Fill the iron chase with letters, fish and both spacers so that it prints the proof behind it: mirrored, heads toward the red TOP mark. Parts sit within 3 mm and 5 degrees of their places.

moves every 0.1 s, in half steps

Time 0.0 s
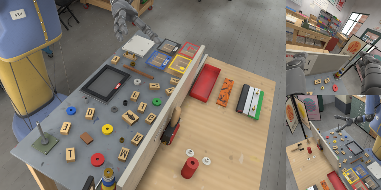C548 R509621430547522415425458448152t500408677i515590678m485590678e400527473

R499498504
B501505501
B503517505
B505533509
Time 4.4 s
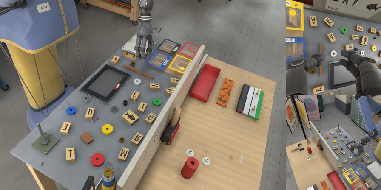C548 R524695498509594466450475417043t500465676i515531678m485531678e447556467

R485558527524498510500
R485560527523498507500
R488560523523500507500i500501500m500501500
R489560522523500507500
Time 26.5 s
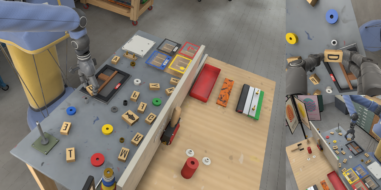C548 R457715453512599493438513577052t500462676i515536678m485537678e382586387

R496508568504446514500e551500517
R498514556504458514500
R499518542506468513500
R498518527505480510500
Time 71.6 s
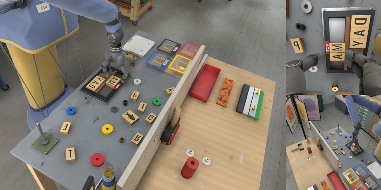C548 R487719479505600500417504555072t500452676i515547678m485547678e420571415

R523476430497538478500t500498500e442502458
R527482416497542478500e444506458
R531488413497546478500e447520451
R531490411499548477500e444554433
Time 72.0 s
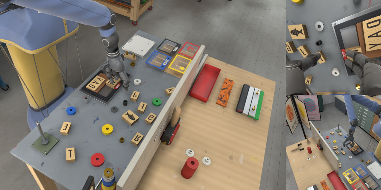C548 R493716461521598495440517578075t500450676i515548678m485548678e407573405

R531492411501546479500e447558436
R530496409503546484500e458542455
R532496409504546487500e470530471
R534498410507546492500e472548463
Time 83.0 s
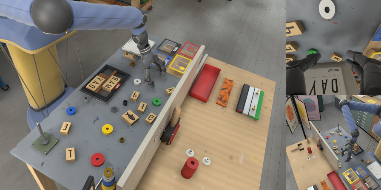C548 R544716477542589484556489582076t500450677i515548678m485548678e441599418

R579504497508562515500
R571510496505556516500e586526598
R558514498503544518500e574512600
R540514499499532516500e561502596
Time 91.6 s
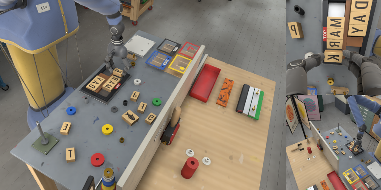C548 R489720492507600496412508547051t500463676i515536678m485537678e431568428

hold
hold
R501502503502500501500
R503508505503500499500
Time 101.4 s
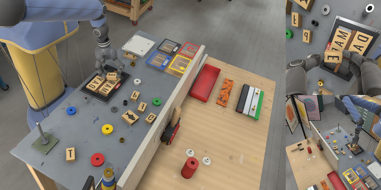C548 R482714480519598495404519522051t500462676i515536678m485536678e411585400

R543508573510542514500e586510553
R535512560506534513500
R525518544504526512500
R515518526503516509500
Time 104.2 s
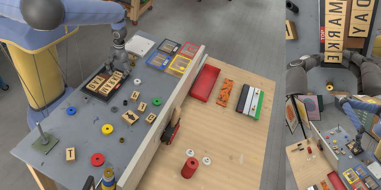C548 R489725492500600498412501548051t500462676i515536678m485536678e433594413

R499506497e497504495
R495502496
R494500494
R493500489
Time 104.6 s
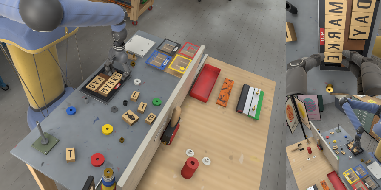C548 R488726490500600499412501548051t500462676i515536678m485536678e433594412

R495500490501500503500
R496500492
R497500495501500503500
hold
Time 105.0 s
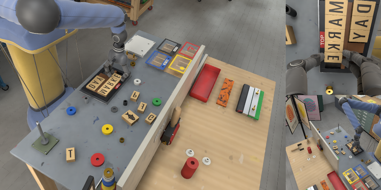C548 R487726488498600500412498548051t500462676i515536678m485536678e431595410

R499498502499500502500
hold
hold
Rt500505499i500496499m500496499
R499496502t500499500i500499500m500499500
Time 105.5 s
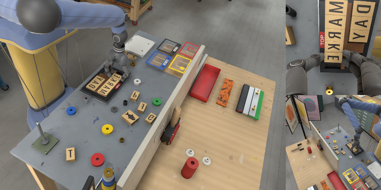C548 R487726488497600500412498548052t500462676i515536678m485536678e431595410

R499492502t500498500i500502500m500502500
R499488502t500497500i500503500m500503500
R498480499t500497500i500504500m500504500
R496474494499502497500t500492500i500509500m500509500
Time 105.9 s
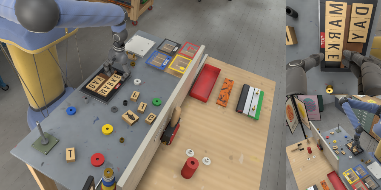C548 R487724488497600500412498548057t500459676i515539678m485539678e430594410

R492470480498504493500t500491500i500510500m500509500
R486470466499508489500
R478472446498512487500i500504500m500504500e429486453
R473478430497514484500e418490450
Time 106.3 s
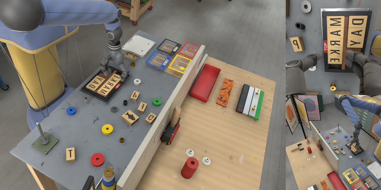C548 R484718479505600499415505553074t500451676i515548678m485547678e419590403

R469486420495516484500e411500445
R467490415495518484500e406506446
R467490413494520485500
R467490413492520485500
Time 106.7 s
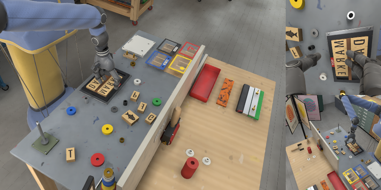C548 R478716460517598494425517564075t500451676i515548678m485548678e398590391

R468492412492518487500
R467492413493518489500e409512464
R469492414494520492500e413512469
R469494414496520494500e413518469
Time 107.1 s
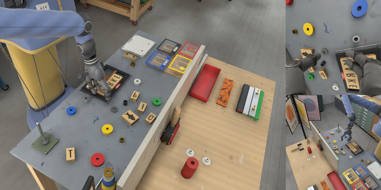C548 R471715440524596487437526573075t500451676i515548678m485548678e378592383

R470496412497518497500e416518474
R468496412496518499500
R468496412498520499500
R470498412501520503500
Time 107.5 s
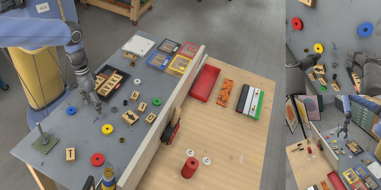C548 R463714419524596482448528581075t500451676i515548678m485548678e360597378

R470502412504518506500e437520488
R471502410506518508500e446514493
R471500410508520509500e452520493
R471502410509520511500e458520493
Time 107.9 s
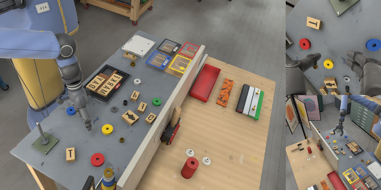C548 R456715399516598485459520589075t500451676i515548678m485548678e347600376

R471502410509518511500e466514495
R472504411510518509500
R473506415511518510500
R474512424511516512500
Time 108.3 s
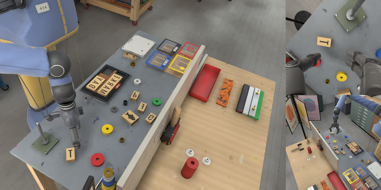C548 R450717379507600493471508595075t500451676i515548678m485548678e341604375

R480516439510514509500e508514496
R487520458508510507500e511510497
R492518474504506506500
R494514487
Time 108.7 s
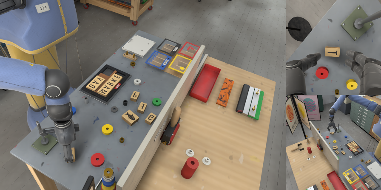C548 R446722368500600500478500598075t500451676i515548678m485548678e342606374

R497506497
hold
hold
hold
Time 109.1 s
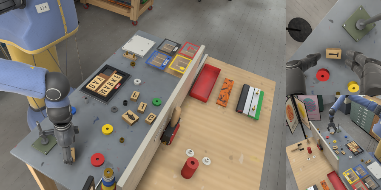C548 R446723368500600500478500598075t500451676i515548678m485548678e342607374

hold
R501496503
hold
hold
hold
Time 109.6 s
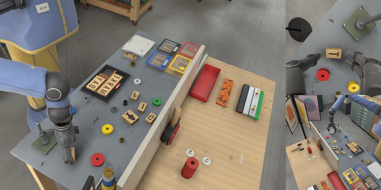C548 R446723367500600500478500598075t500451676i515548678m485548678e343606374

R499508504t500505500i500495500m500495500
R498518506500502500500
R498522506t500505500i500495500m500495500
R499522504t500505500i500495500m500495500
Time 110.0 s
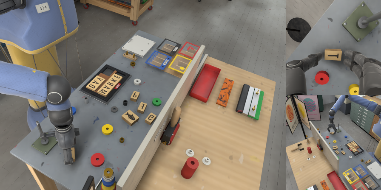C548 R446727368500600500479500598066t500455677i515544678m485544678e343608374

R499514504t500505500i500495500m500495500
R499506504t500505500i500495500m500495500
Rt500505500i500495500m500495500
R499498502t500505500i500495500m500495500
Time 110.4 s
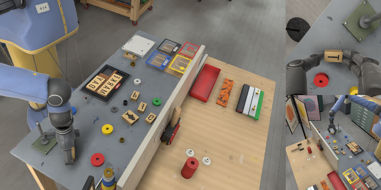C548 R446729368500600500479500598054t500461677i515538678m485538678e343610374

Rt500505500i500495500m500495500
Rt500501500i500499500m500499500
Rt500504499i500497499m500497499
R499496502t500508498i500494499m500494499
R499490502t500509498i500493499m500493499
R501480504t500510498i500492499m500492499
R500466506500496500500
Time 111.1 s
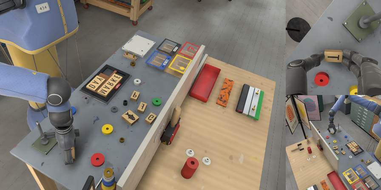C548 R446728368500600500479500598052t500462676i515536678m485537678e343609374

R501452511498492499500e496480505
R506444521497484497500e494474506
R512446535495474496500
R515460549491460495500
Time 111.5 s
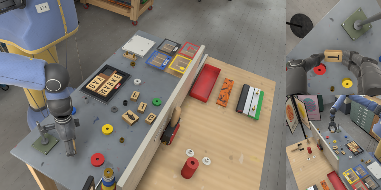C548 R447717372502600498467503594051t500462676i515536678m485536678e341604375

R520476561491448497500
R523486571489440496500e517484506
R525492578489436496500e522486505
R522494579486436498500e522484505
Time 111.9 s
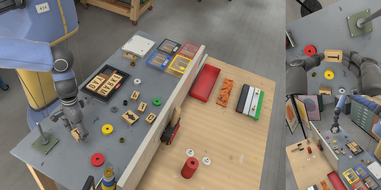C548 R453714386508599491430512570051t500462676i515536678m485536678e344599376

R523496577486436498500e526486504
R525494578486436498500e530488506
R524496575485436499500e532488506
R524496575485436501500e539484509
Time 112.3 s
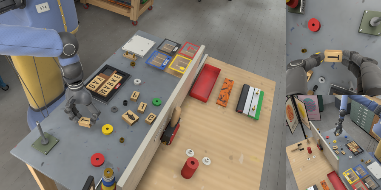C548 R458714403515598484405519526051t500463676i515536678m485536678e352595378

R523496577485438501500
R525496578486438504500
R523498577485436506500
R524498575485436506500e552484515
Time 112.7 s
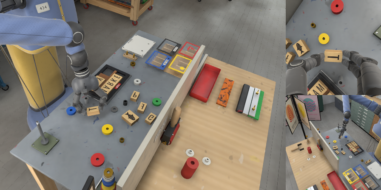C548 R464714419520596481404515476051t500463676i515536678m485536678e364590381

R524500575487438506500e555482518
R524498575487438508500e557484519
R524500575487438508500e559488519
R526500576489438509500e560488522
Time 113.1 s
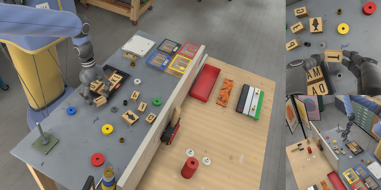C548 R470714435524595481426505433051t500463676i515536678m485536678e379585386

R526498576490438511500
R526496576489438513500
R524496575491438514500
R526496576492436512500e555488531
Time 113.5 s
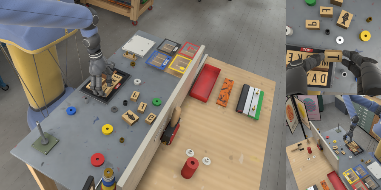C548 R476714452523596484465492406051t500463676i515536678m485536678e395582394

R526496576494436513500e556486535
R526496574493436515500e558490536
R526498574493436515500e558494536
R526498574495436515500e557494538
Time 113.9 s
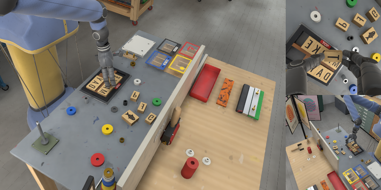C548 R482714468519597488515485402051t500463676i515536678m485536678e409578403

R526498576496436513500e556494540
R526498574498436514500e556496542
R524500573498436514500e553498543
R523504571498438512500e552502540
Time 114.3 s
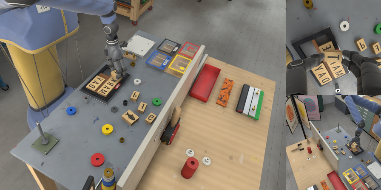C548 R487714484512599493561487422051t500463676i515536678m485536678e423576414

R523508564499444510500e549506537
R519512551499456508500e541510530
R513516538502468507500e531514521
R507516523501480504500
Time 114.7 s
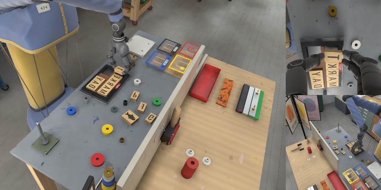C548 R492717495507600496585492448051t500463676i515536678m485536678e433577422

R504514514501490503500
R499508508502496501500
R499500504
hold
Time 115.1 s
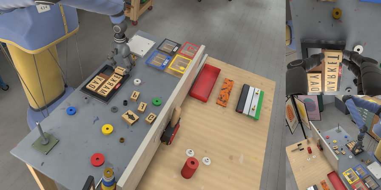C548 R492720497506600497588493453051t500463676i515536678m485536678e435578423

hold
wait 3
R497498501
hold
hold
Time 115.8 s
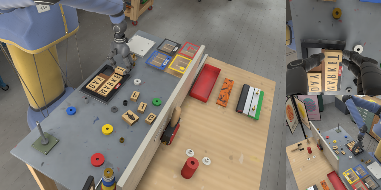C548 R492720497506600497588493453051t500463676i515536678m485536678e434578423

hold
R499504502501500498500
R499508502
R497512501501500498500
R499514502
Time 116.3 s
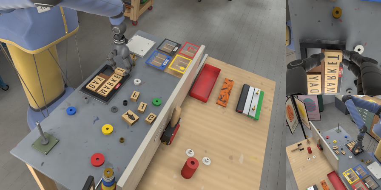C548 R492722497507600498588492452051t500463676i515536678m485536678e434580422

R498510499
R496504499
R497502501
R497504501
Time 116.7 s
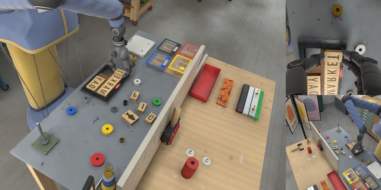C548 R491724496508600498588492452051t500463676i515536678m485537678e435581421

R497504503
R497502503501500503500
R499502502504500508500
R502502501507500511500
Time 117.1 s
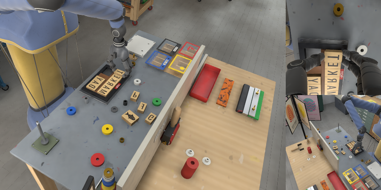C548 R491725496505600499588495452051t500463676i515536678m485537678e435583420

R504506499505500510500e504498506
R504508499502500507500e508482520
R502506501501500504500e506486515
hold
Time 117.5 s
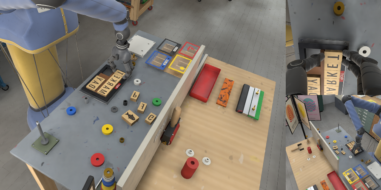C548 R492726496499600502588502453051t500462677i515536678m485536678e436581423

R497498501
hold
Rt500507499i500495499m500495499
Rt500502500i500498500m500498500
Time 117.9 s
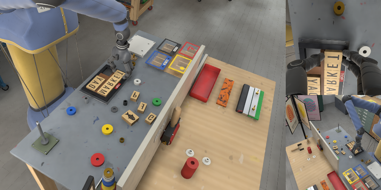C548 R492726496499600502588502453051t500462677i515536678m485536678e436580423

R499496502t500499500i500501500m500501500
R499492502t500498500i500502500m500502500
R499488502t500497500i500504500m500503500
R500482500499504497500t500496500i500504500m500504500
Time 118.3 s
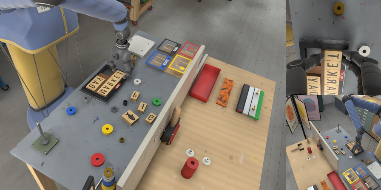C548 R492725496499600502588502453056t500460677i515538679m485538678e435580423

R501474496499508497500t500489500i500512500m500511500
R501468490499516496500t500485500i500515500m500515500
R502470482499528491500
R506476470500542487500
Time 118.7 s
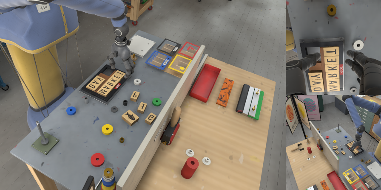C548 R492720493504600501581498441083t500446677i515552679m485552679e430577420

R508482463501554485500
R508488456503562484500e459510459
R509494453504566482500e457514457
R509496453506566483500e459520457
